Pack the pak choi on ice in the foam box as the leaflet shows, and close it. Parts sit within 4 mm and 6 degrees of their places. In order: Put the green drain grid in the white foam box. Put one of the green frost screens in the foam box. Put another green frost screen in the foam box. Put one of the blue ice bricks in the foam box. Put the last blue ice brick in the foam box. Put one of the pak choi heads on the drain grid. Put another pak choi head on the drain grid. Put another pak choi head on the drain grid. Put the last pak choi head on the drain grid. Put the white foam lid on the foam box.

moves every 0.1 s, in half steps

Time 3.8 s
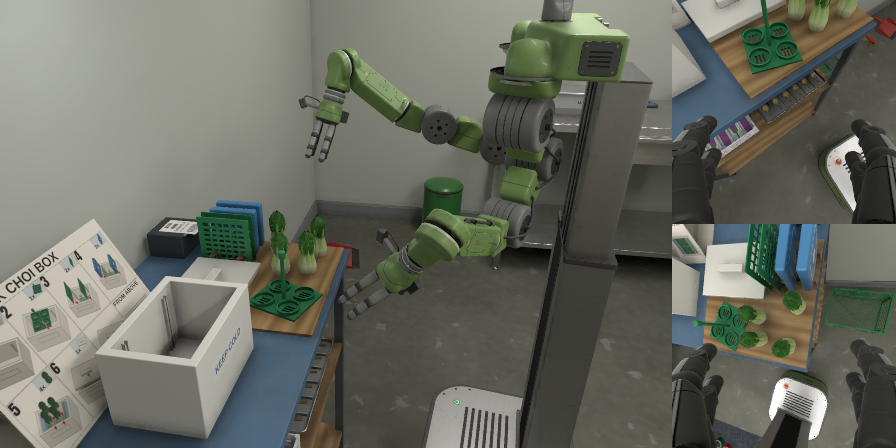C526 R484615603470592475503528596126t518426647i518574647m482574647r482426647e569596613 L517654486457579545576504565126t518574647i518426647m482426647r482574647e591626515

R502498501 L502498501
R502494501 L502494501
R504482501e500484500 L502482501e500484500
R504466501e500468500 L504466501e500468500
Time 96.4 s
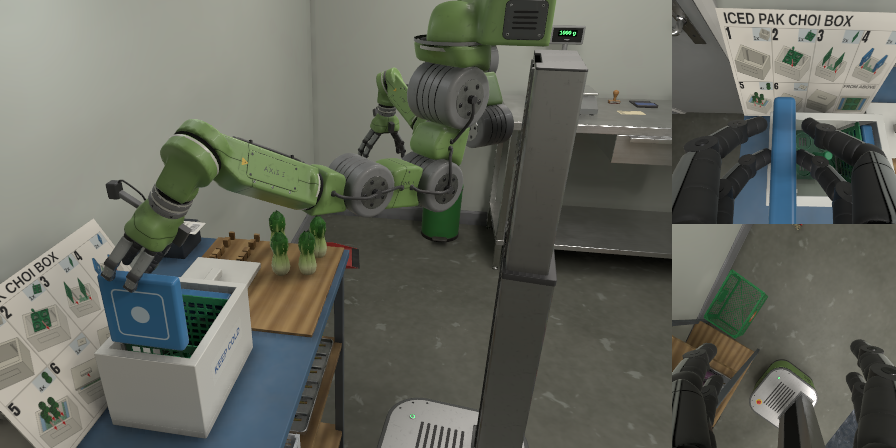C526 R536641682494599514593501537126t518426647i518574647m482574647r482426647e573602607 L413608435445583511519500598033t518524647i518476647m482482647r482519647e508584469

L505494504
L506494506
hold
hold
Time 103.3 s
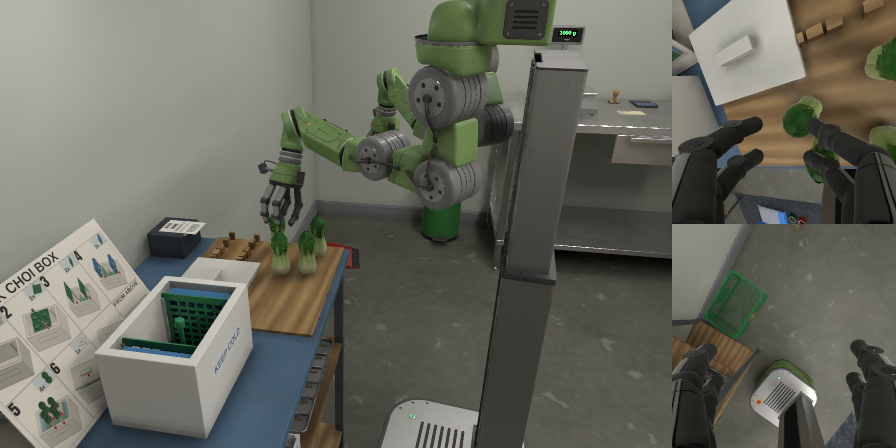C526 R536642682493599513593501537126t518426647i518574647m482574647r482426647e573602607 L460646563481592467547538580042t518529647i518471647m482471646r482529646e524590527

hold
L499500496
hold
L499498496
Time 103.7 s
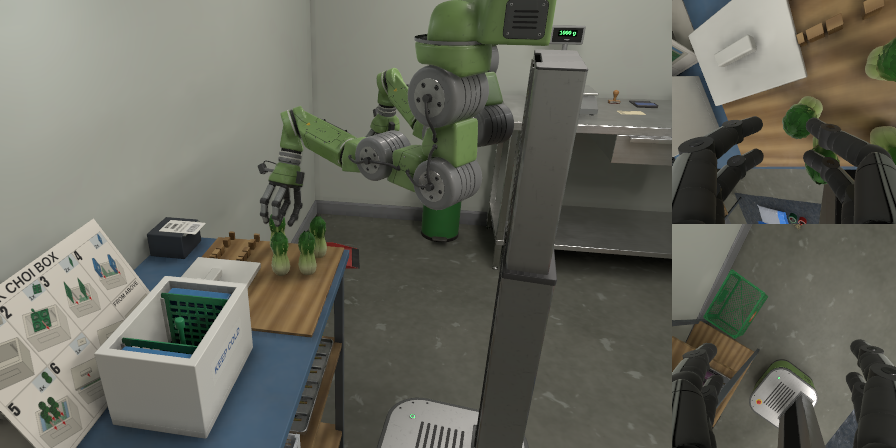C526 R536642682493599513593501537126t518426647i518574647m482574647r482426647e573602607 L459646563481592467547538580042t518529647i518471647m482471646r482529646e524590527

hold
hold
L503514499500502500500
L503528499
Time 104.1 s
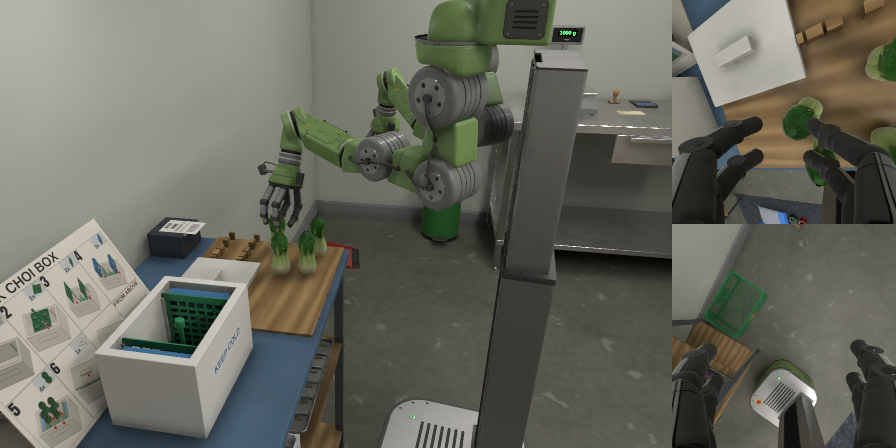C526 R536642682493599513593501537126t518426647i518574647m482574647r482426647e573602607 L459648563481592467547538579042t518529647i518471647m482471646r482529646e524591527

L503536499
L501534498
L501534496
L501532496
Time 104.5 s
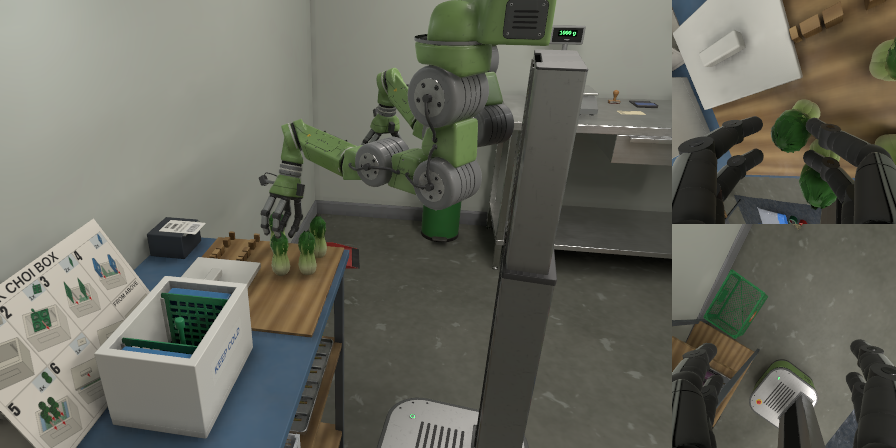C526 R536642682493599513593501537126t518426647i518574647m482574647r482426647e573602607 L459655563481592467548538579042t518529647i518471647m482471646r482529646e524594527

L501530496
L501526498
L501516498
hold
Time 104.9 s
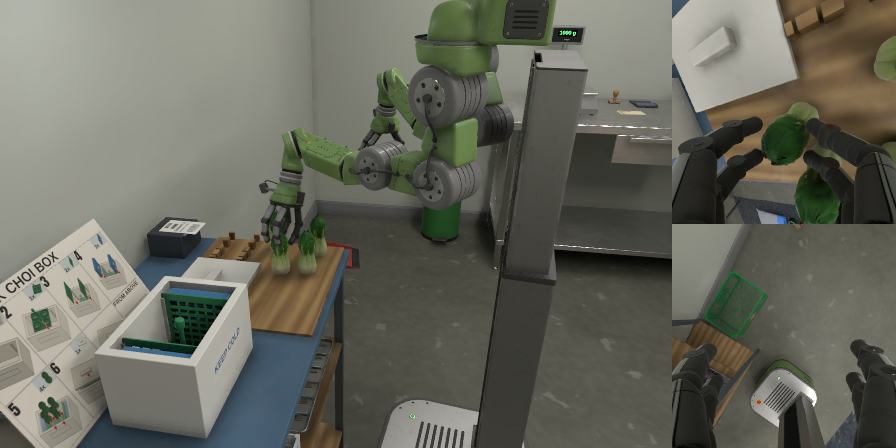C526 R536642682493599513593501537126t518426647i518574647m482574647r482426647e573602607 L459660563481592467548538579042t518529647i518471647m482471646r482529646e523596527

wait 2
Lt500495500i500505500m500505500r500495500
hold
Lt500495500i500505500m500505500
Lt500495500i500505500m500505500r500499500
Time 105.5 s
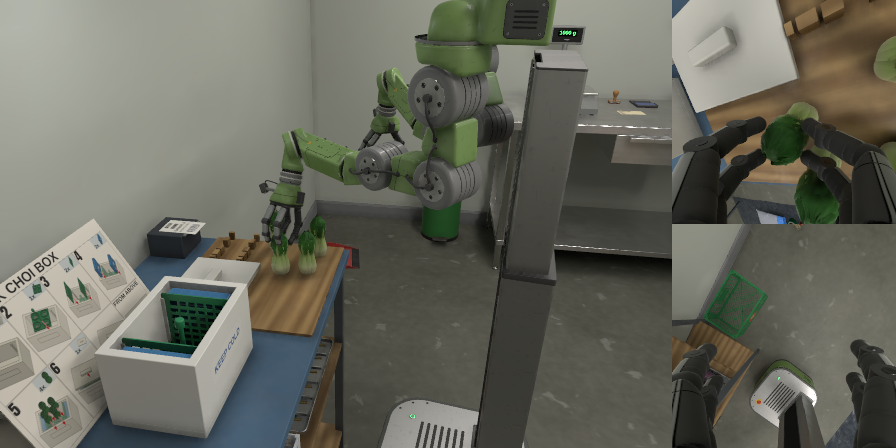C526 R536642682493599513593501537126t518426647i518574647m482574647r482426647e573602607 L459660563480592467548538579034t518524647i518475647m482475647r482525647e523596527

Lt500497500i500501500m500499500r500501500
Lt500497499i500506499m500505499r500494499
Lt500494498i500510497m500509497r500489497
Lt500496498i500508497m500508498r500492498
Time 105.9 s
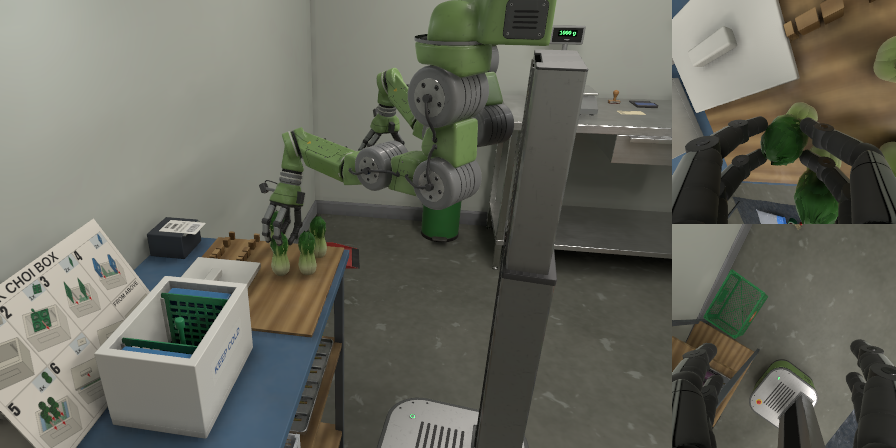C526 R536642682493599513593501537126t518426647i518574647m482574647r482426647e573602607 L459660563480592467548538579030t518522647i518477647m482476646r482524646e523596527

L503490499r500494498
L501476496
L495456490501500503500t500496499i500504499
L488438479504500506500r500493498
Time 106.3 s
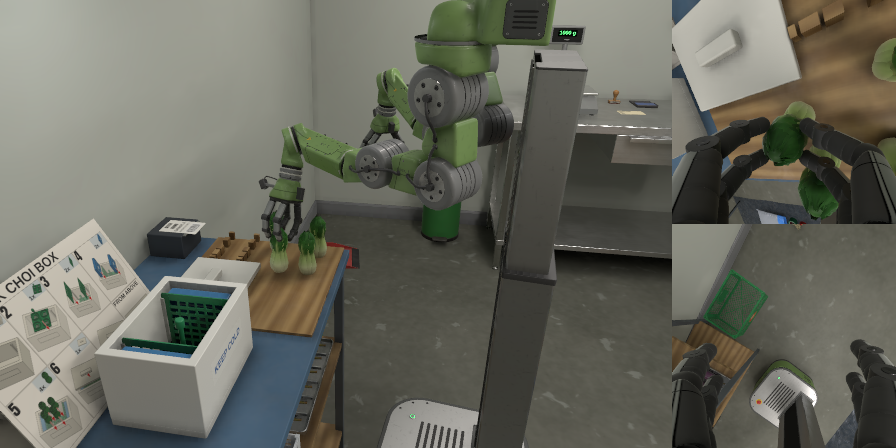C526 R536642682493599513593501537126t518426647i518574647m482574647r482426647e573602607 L459655563480592467547538579028t519522646i518478646m482477646r482524646e524595526

L476426463507500511500t500495499i500505499m500506498r500492498
L463426444508502515500i500507498m500507498r500491498
L455430433507502517500t500494498i500508498m500508498
L451438425509502518500
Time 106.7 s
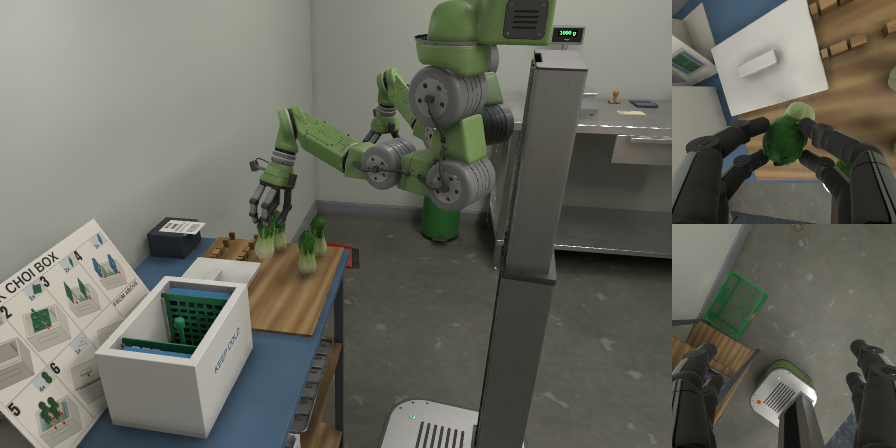C526 R536642682493599513593501537126t518426647i518574647m482574647r482426647e573602607 L451641553471592473545538581027t519521646i518478646m482478646r482524646e527592519

L450444421509500518500r500491497
L449448418507498517500i500507498
L449452416505498516500
L452456413504498514500
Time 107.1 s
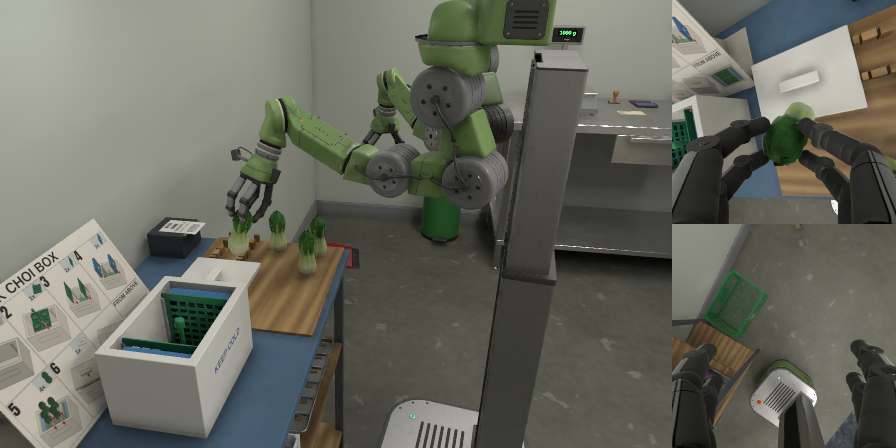C526 R536642682493599513593501537126t518426647i518574647m482574647r482426647e573602608 L440630537460589479540538584026t519521646i518479646m482478646r482523646e529594511

L456458410505498512500
L456460408505496512500
L459464405503494509500
L462468404500494506500
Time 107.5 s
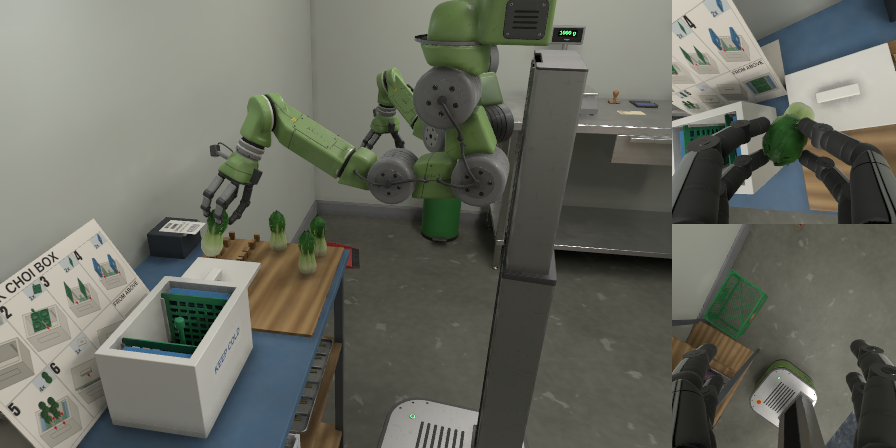C526 R536642682493599513593501537126t518426647i518574647m482574647r482426647e573602608 L431622518454587481535538586026t519521646i518479646m482478646r482523646e527594506

L462470404501492504500
L464472402499492502500
L467474401498490499500
L472478398499490497500
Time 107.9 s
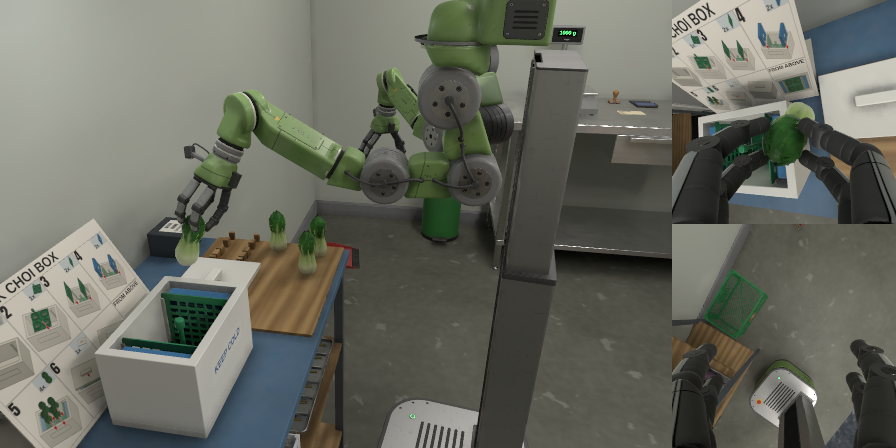C526 R536642682493599513593501537126t518426647i518574647m482574647r482426647e573602608 L423616498455586478530538588026t519521646i518479646m482478646r482523646e521592502

L474482397497488495500
L477484396496486492500
L478488394497486491500
L481496395495486488500
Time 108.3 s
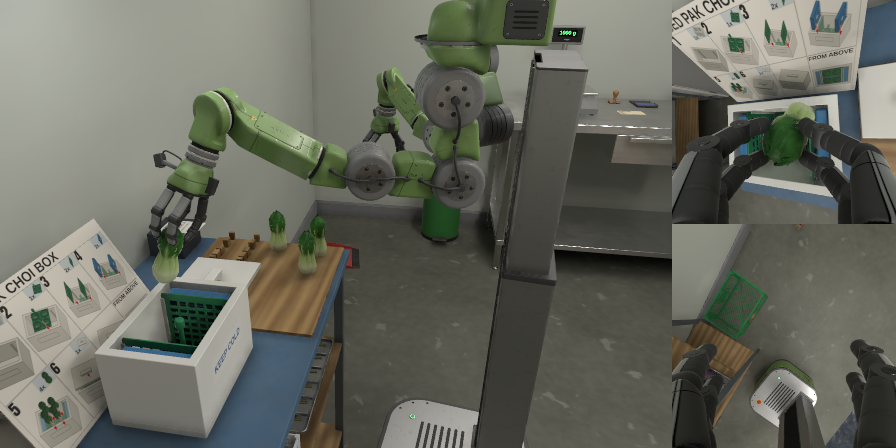C526 R536642682493599513593501537126t518426647i518574647m482574647r482426647e573602608 L417613476462588473524538590026t519521646i518479646m482478646r482523646e512587496

L485502398496484486500
L487508403496484486500
L492514420496486486500
L496516442497490489500
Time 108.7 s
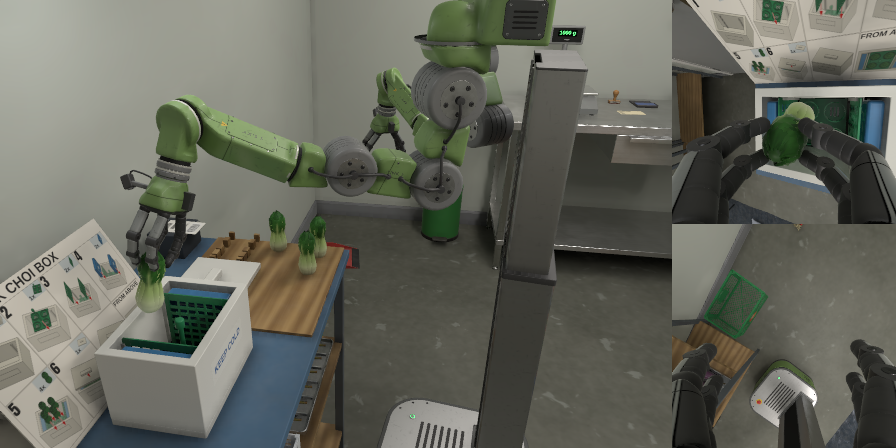C526 R536642682493599513593501537126t518426647i518574647m482574647r482426647e573602607 L414615456475591468518537591026t519521646i518479646m482478646r482523646e502582489

L500510466497494495500
L502504488498498499500
hold
hold
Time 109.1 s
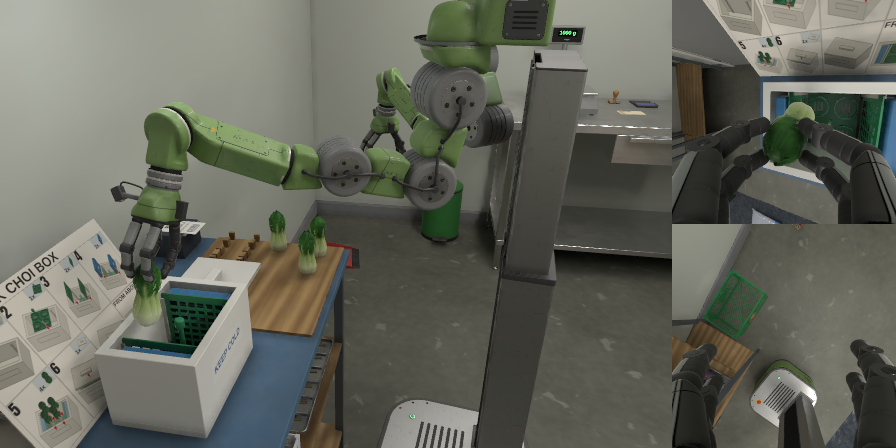C526 R536641682493599514593501537126t518426647i518574647m482574647r482426647e573602607 L414617451478592466517537591026t519521646i518479646m482478646r482523646e500582487

hold
hold
hold
L504498501
hold
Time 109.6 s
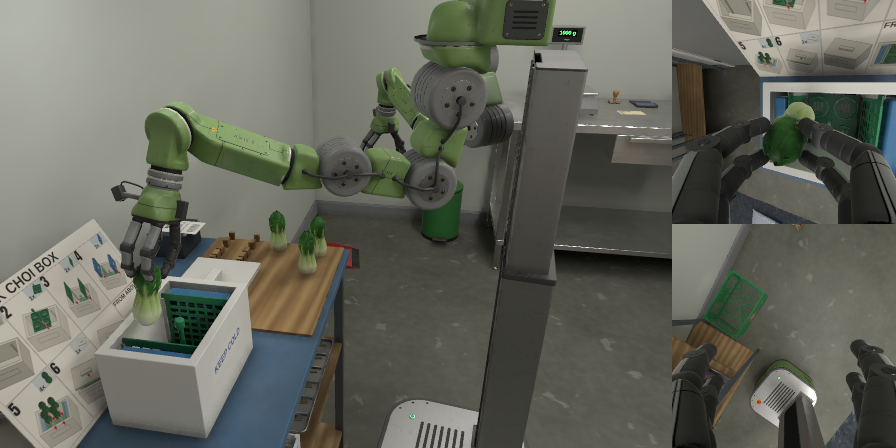C526 R536641682494599514593501537126t518426647i518574647m482574647r482426647e573602607 L414617451478592466517538591026t519521646i518479646m482478646r482523646e501582488

hold
hold
L501508509501498496500
L498522514501498490500
L490548511502496486500
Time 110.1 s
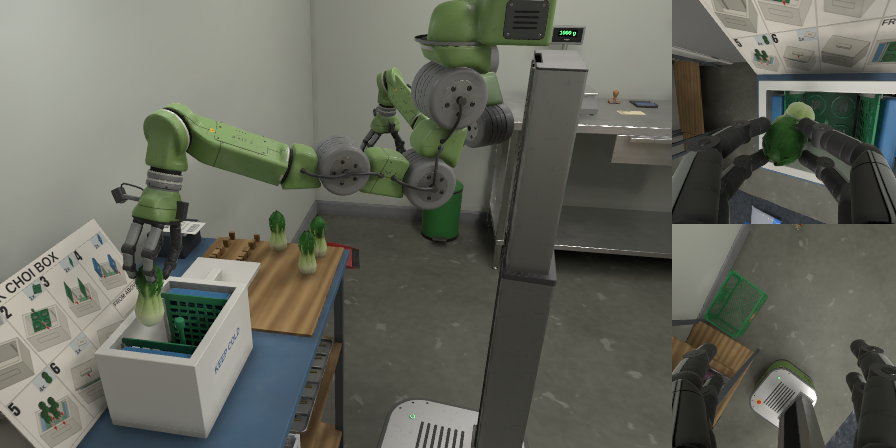C526 R536641682493599514593501537126t518426647i518574647m482574647r482426647e573602607 L414619453481592467517537591026t519521646i518479646m482478646r482523646e499581488

L484572503503494484500
L486590498503494484500
L490598497502496488500
L497598497502498494500i501506498m501508497r501490497
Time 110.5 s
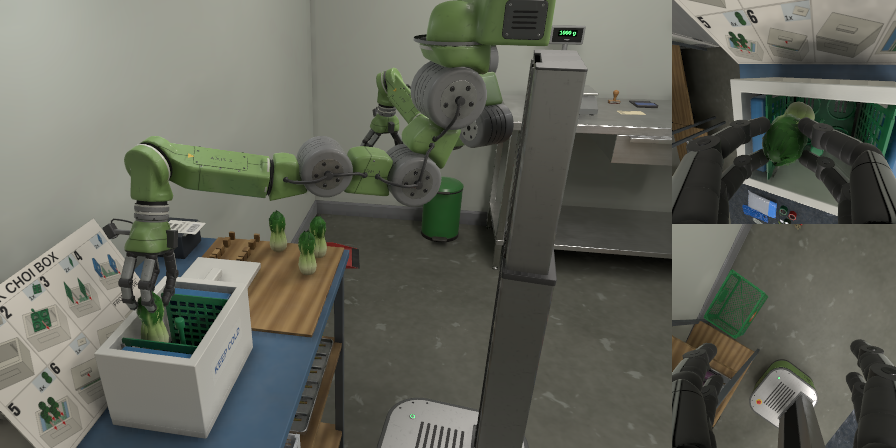C526 R536642682494599513593501537126t518426647i518574647m482574647r482426647e573602607 L411637453493594468518533593026t519521646i518479646m482478646r482523646e491583487

L501588498
L503568499500500500500
L504550501
L501534503
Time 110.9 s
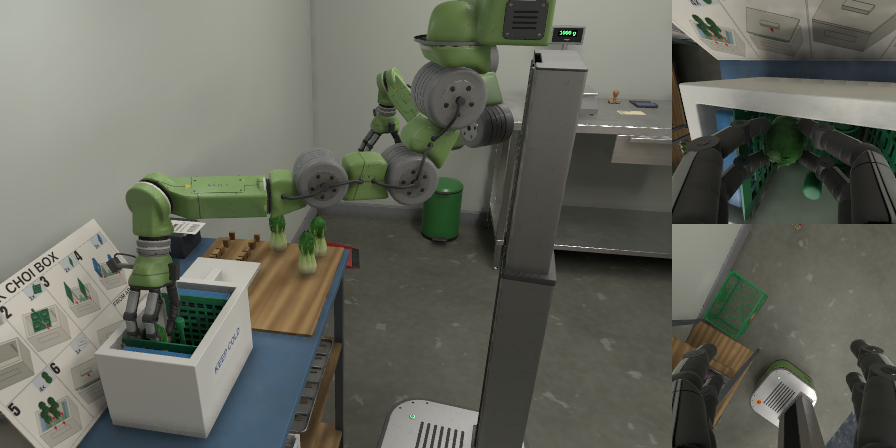C526 R536641682493599514593501537126t518426647i518574647m482574647r482426647e573602607 L411653453495595468518532593026t519521646i518479646m482478645r482523646e490588487

L504524501
L502512501
hold
hold
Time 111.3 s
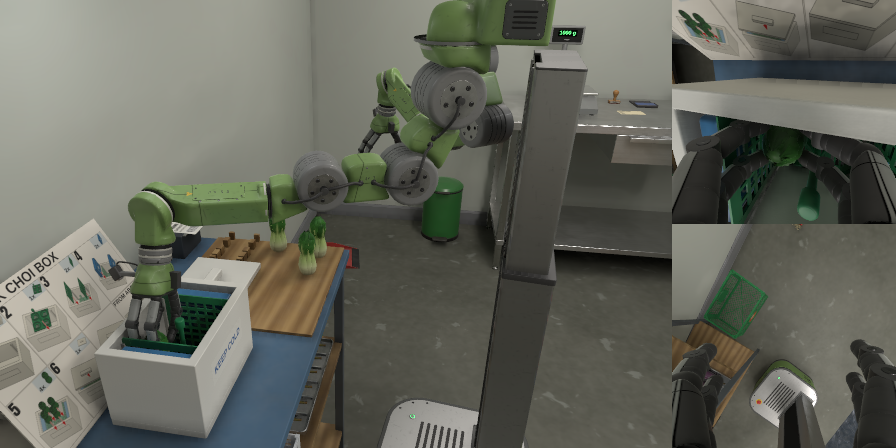C526 R536641682493599514593501537126t518426647i518574647m482574647r482426647e573602607 L411656453495595468518532593026t519521646i518479646m482478645r482523646e490589487

hold
Lt500498499i501503499m501504499r501495498
Lt500501500i500501500m500501500r500499500
Li500499500m500499500r500501500
Lt500502500i500498500m500499500r500502500
Lt500502500i500498500m500498500r500502500
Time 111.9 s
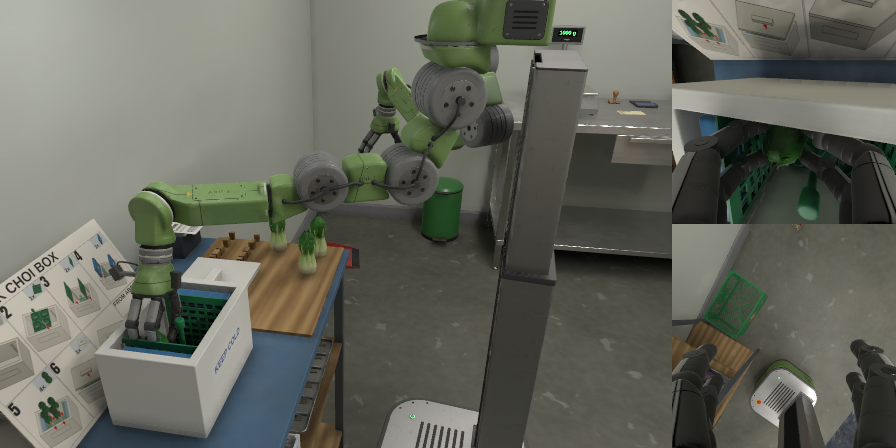C526 R536642682493599513593501537126t518426647i518574647m482574647r482426647e573602607 L411656453495595468518532593030t519523646i518476646m482476646r482525646e490589487

Lr500502500
L503498499i500499500
Lm500499500
L503490499r500499500
L503474499
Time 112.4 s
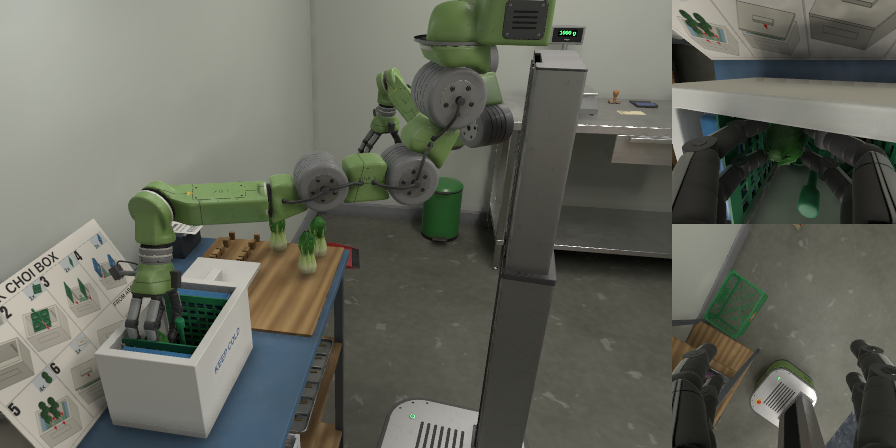C526 R536642682493599513593501537126t518426647i518574647m482574647r482426647e573602607 L411655453495595468518532593032t519524646i518475646m482475646r482526646e490589487

L503454499m500498500
L503440499
L510438509502500501500t500502500i500499500m500499500
L519448527506500500500r500501500
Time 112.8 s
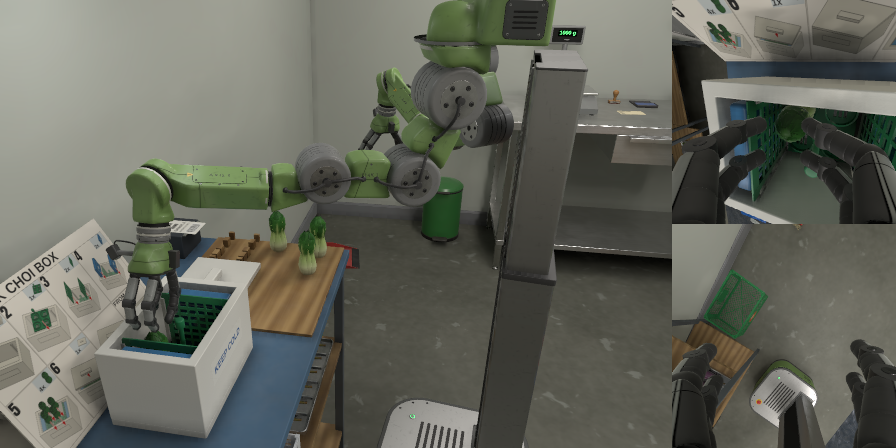C526 R536641682494599514593501537126t518426647i518574647m482574647r482426647e573602607 L412644454494595469518532593034t519525646i518475646m482474646r482525646e491585487

L533462553509500497500t500502501i500498501m500500501
L547470574514500496500
L557476590518500495500r500501501
L563482596518500495500
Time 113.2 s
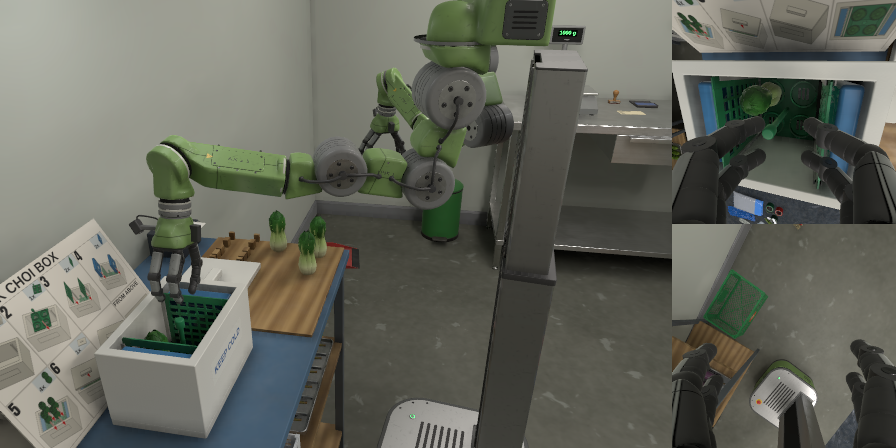C526 R536642682494599514593501537126t518426647i518574647m482574647r482426647e573602607 L421638470495598479518522596037t519526647i518473647m482474647r482527646e499584491

L563488598518500495500
L563490598521498494500
L563492598521498494500
L563496598521500494500
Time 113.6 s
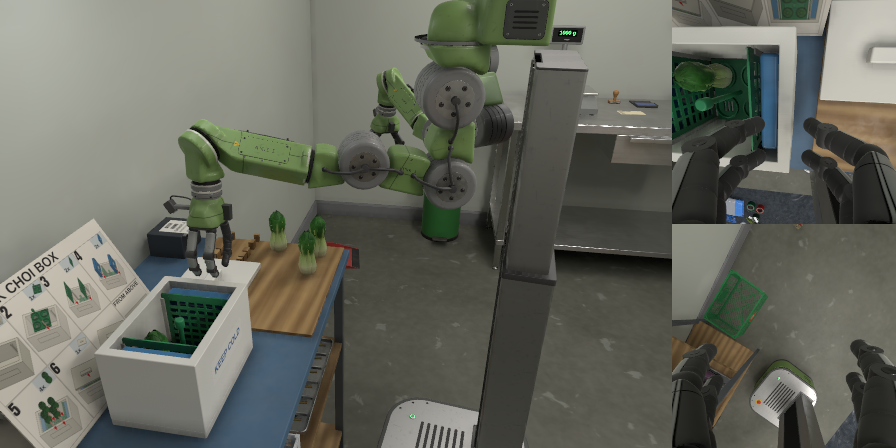C526 R536642682494599513593501537126t518426647i518574647m482574647r482426647e573602607 L434636491498600492518509598037t519526647i518473647m482474647r482527647e511582497

L563498596521500494500
L563500596521500494500
L561502598519500494500
L561504598519500494500
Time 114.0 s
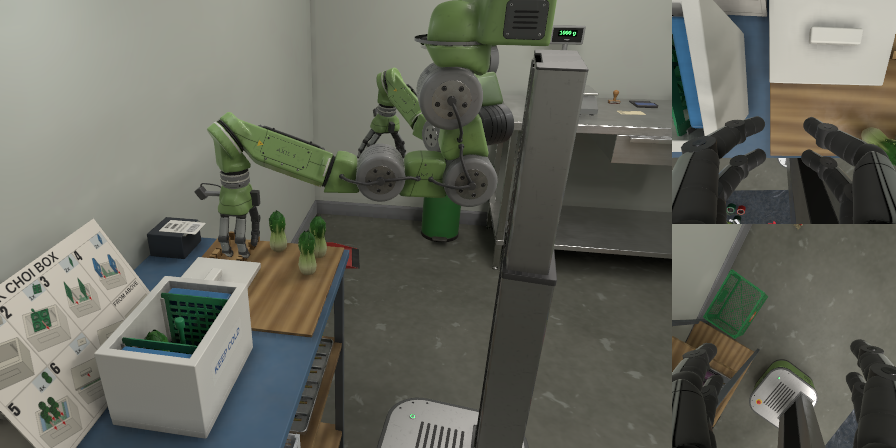C526 R536642682494599513593501537126t518426647i518574647m482574647r482426647e573602608 L446636511500600505519495598037t519526647i518473647m482474647r482527647e520590500

L563506598520500496500
L563508596520500496500
L563510596521500494500
L563512596521500494500
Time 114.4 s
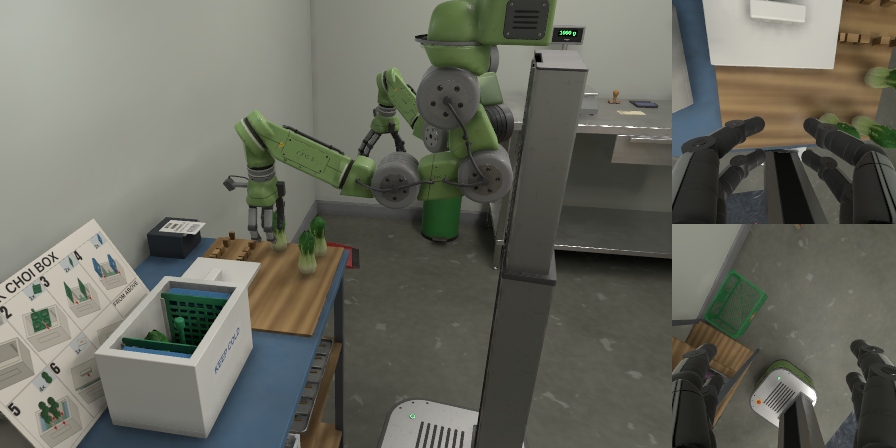C526 R536642682493599513593501537126t518426647i518574647m482574647r482426647e573602608 L459637532503598518519482597037t519526647i518473647m482474647r482527647e528595503

L561516598521500494500
L562518596521500494500
L560522593520500496500
L558528588518500495500
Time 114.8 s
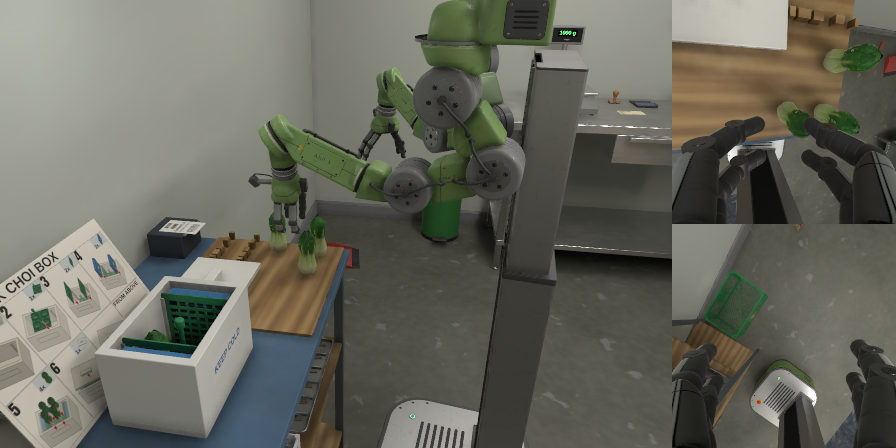C526 R536642682494599513593501537126t518426647i518574647m482574647r482426647e573602608 L471641552505595530518469593037t519526647i518473647m482474647r482527647e536599503

L549528575516500497500
L537526554513500498500
L522518530509500499500
L509508511
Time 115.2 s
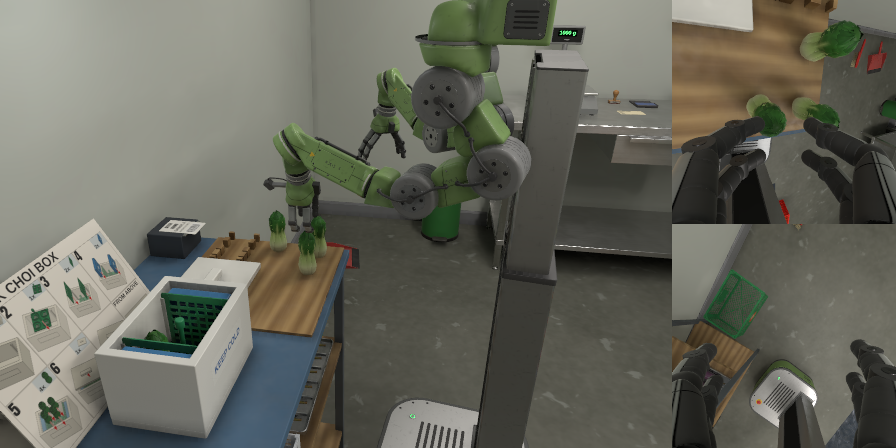C526 R536642682493599513593501537126t518426647i518574647m482574647r482426647e573602608 L477646562507593537518463591037t519526647i518473647m482474647r482527647e540602503

hold
L503500499
hold
L503506499t500503500i500498500m500497500r500502500
L500518500
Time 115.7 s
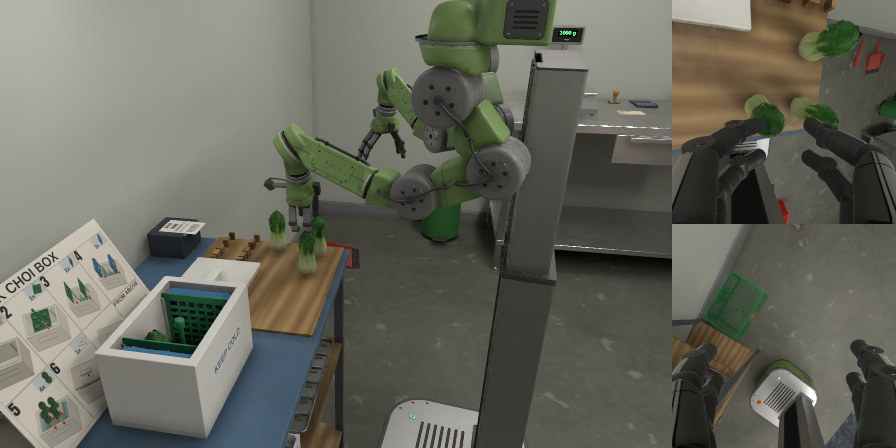C526 R536642682493599513593501537126t518426647i518574647m482574647r482426647e573602608 L477646562507593537517462591038t519527647i518473647m482473647r482527647e540602503

L500528500501498498500
L499534497m500499500
L501536498
L501536498
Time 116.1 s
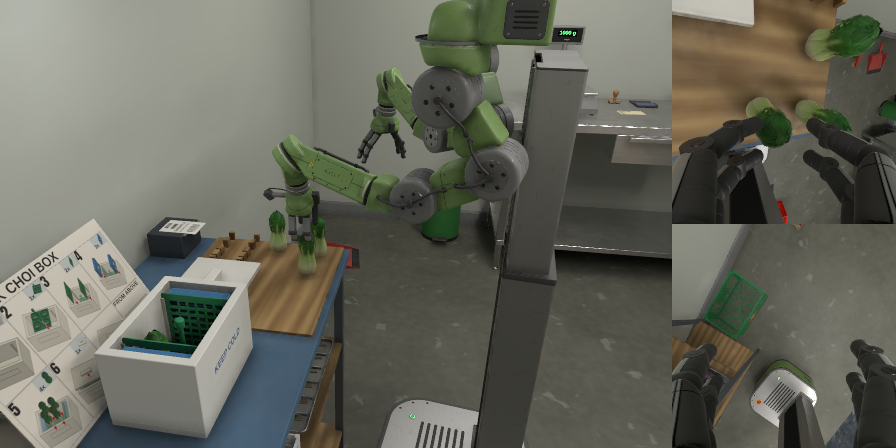C526 R536642682493599513593501537126t518426647i518574647m482574647r482426647e573602608 L477653563508592538516462591042t519529647i518471647m482471647r482529647e540605503

L503534497
L503530497
L501522498
Le500538500
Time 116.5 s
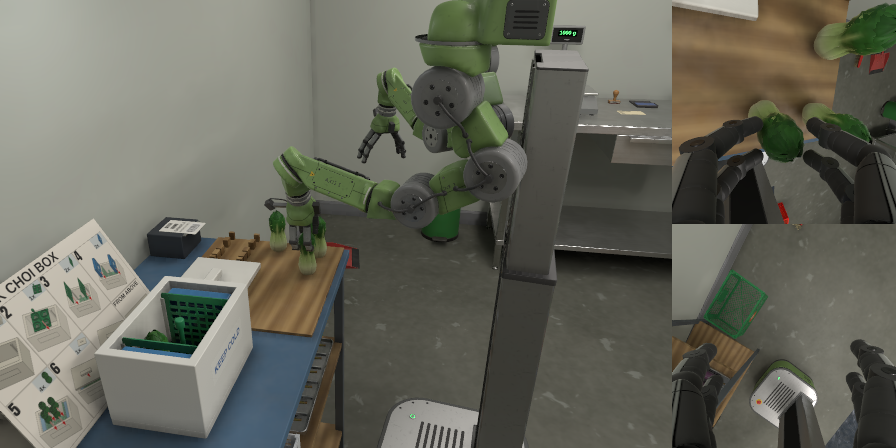C526 R536642682493599513593501537126t518426647i518574647m482574647r482426647e573602608 L477660562507592537516462591042t519529647i518471647m482471647r482529647e540607503

Le500536500
hold
hold
hold
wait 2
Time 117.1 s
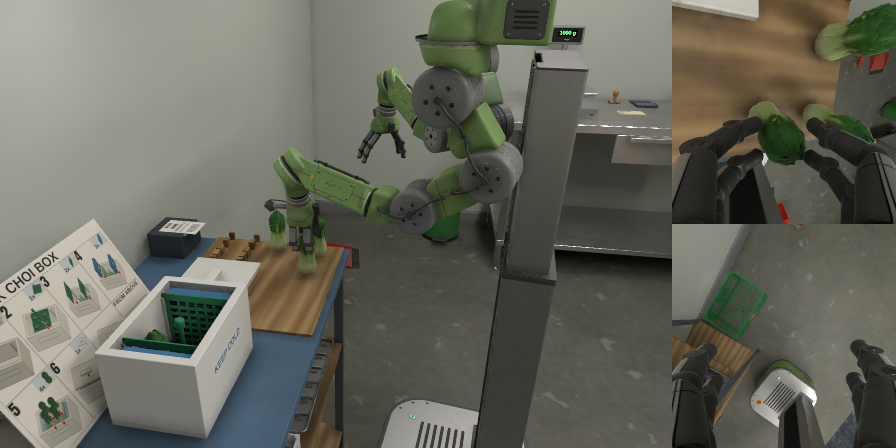C526 R536642682493599513593501537126t518426647i518574647m482574647r482426647e573602608 L477660562507592538516462591042t519529647i518471647m482471647r482529647e540610503

L503498497
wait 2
L501500498
hold
Lt500497500i500504500m500503500r500496500
Lt500494500i500506500m500505500r500494500
Lm500505500
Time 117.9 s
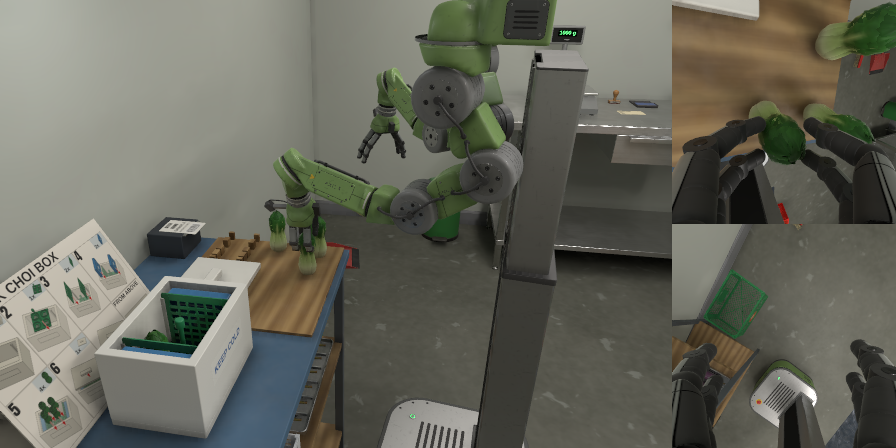C526 R536642682493599513593501537126t518426647i518574647m482574647r482426647e573602608 L477660562507592538516462591034t519525647i518475647m482474647r482525647e540610503

Lt500494500i500506500m500505500r500494500
Lt499498499i500503499m500502499r500497499
Lt499495498i500508497m500507498r500492497
L501496498t500493497i500512496m500511497r500488496
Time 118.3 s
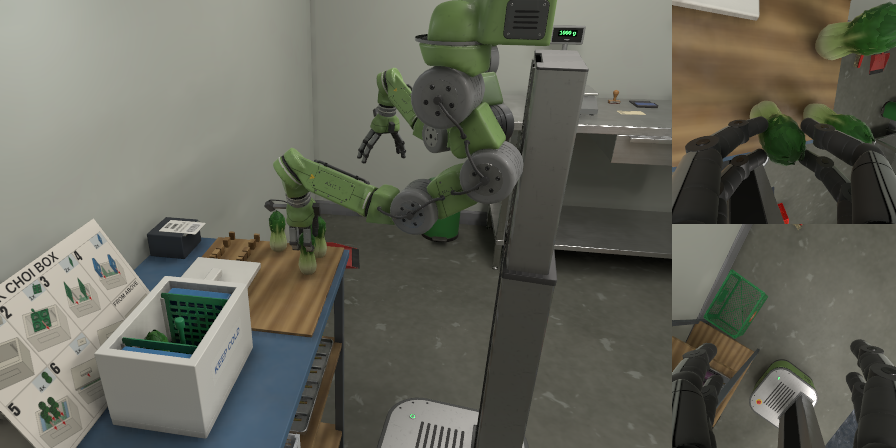C526 R536642682493599513593501537126t518426647i518574647m482574647r482426647e573602608 L477660562507592537516462591030t518523646i518477647m482475646r482523646e540610503

L501482498r500490497
L497464497501500503500i500510497
L482442490502498507500
L466428483501496511500
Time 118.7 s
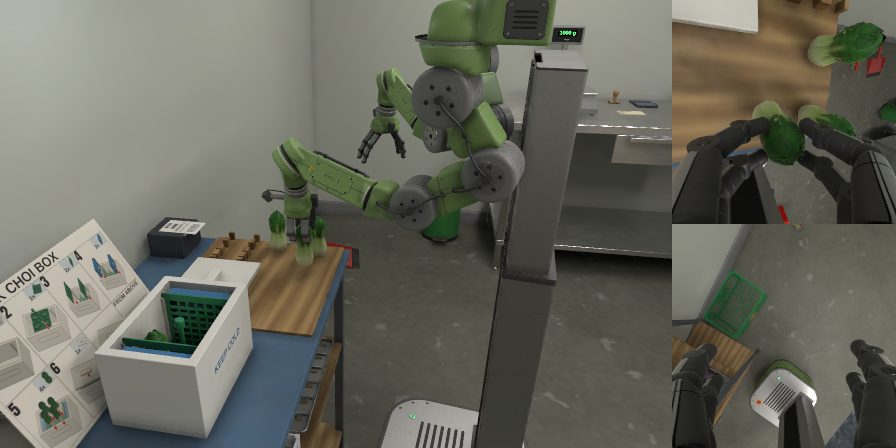C526 R536642682493599513593501537126t518426647i518574647m482574647r482426647e573602608 L474651561504592538517462591027t519522646i518479646m482476646r482522646e540608503

L445422474501494515500
L429426466502492520500
L419434457501492521500
L417440452501492521500
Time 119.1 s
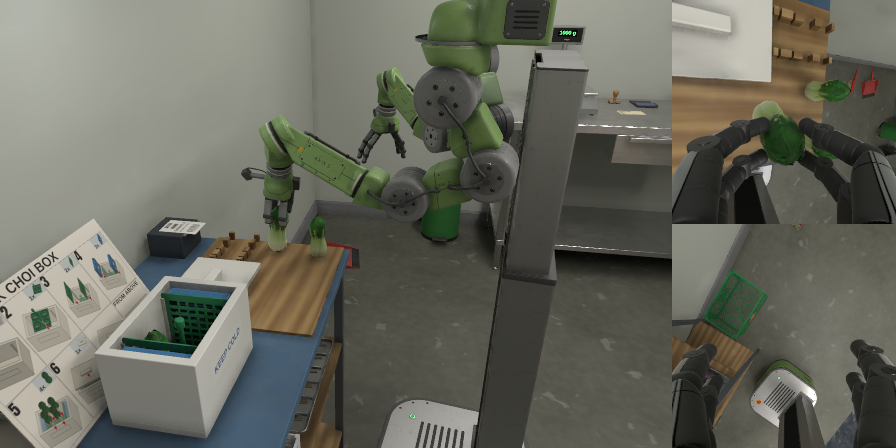C526 R536642682493599513593501537126t518426647i518574647m482574647r482426647e573602608 L459637554490591539517463591027t519522646i518479646m482476646r482522646e535604504

L419444444502492520500
L420448441502492520500
L423450433501494517500
L427454428501494517500
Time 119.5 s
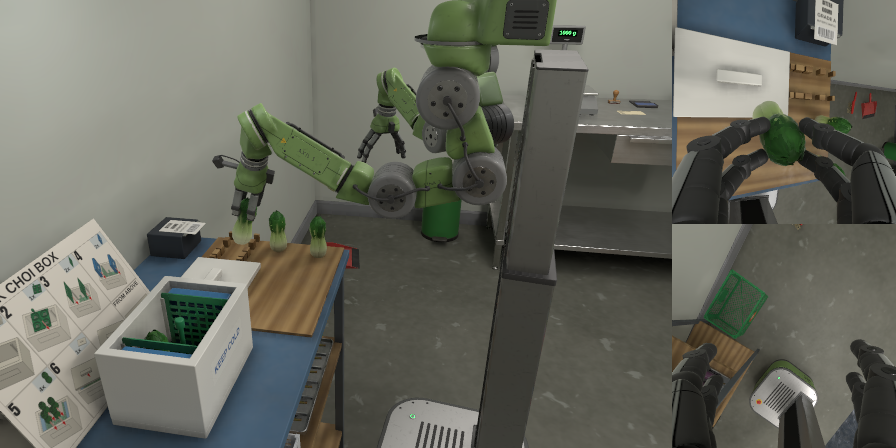C526 R536642682493599513593501537126t518426647i518574647m482574647r482426647e573602608 L441626541477589540517464592027t519522646i518479646m482476646r482522646e527601503

L430458423499494515500
L434462418499496510500
L439464409498498506500
L445468404
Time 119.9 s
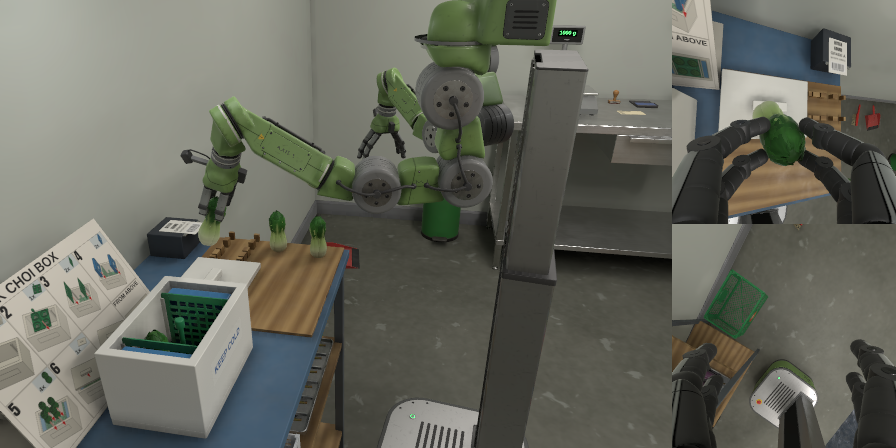C526 R536642682493599513593501537126t518426647i518574647m482574647r482426647e573602608 L427619524471587539517465592027t519522646i518479646m482476646r482522646e518596499

L455472399497500501500
L462474395496500499500
L470478391495502496500
L474484391494504492500
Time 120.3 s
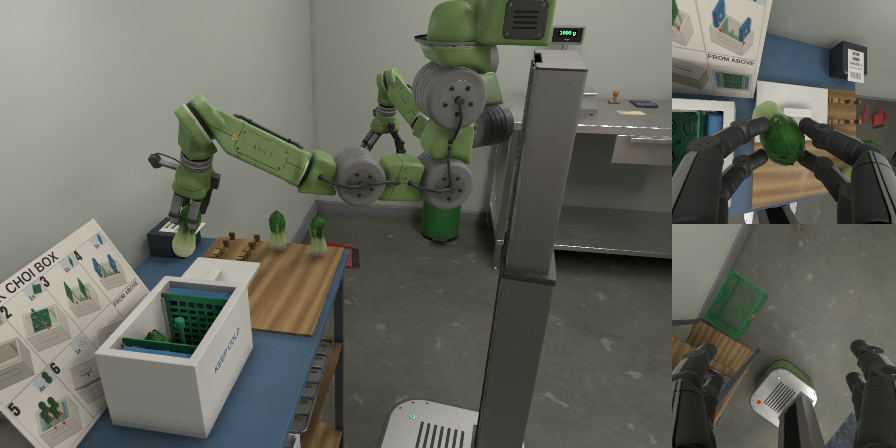C526 R536642682493599513593501537126t518426647i518574647m482574647r482426647e573602607 L419614502473589537518467593027t519522646i518479646m482476646r482522646e508589492

L481492389494504487500
L488498387494504486500
L495506391494504486500
L500512401494504486500
